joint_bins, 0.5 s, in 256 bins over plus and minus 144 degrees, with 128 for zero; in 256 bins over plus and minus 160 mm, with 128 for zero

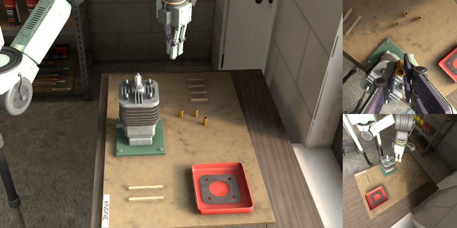R joints -62 120 72 87 59 107 -79, 694 83 308, 0 -1 -100, 70 -72 1, 11. Torso joints 618. Base. Camera 593 -1036 1005, 7 76 -64, 100 -7 2

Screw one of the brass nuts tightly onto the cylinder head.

116 124 115 147 123 130 69 1 128 128 128 128
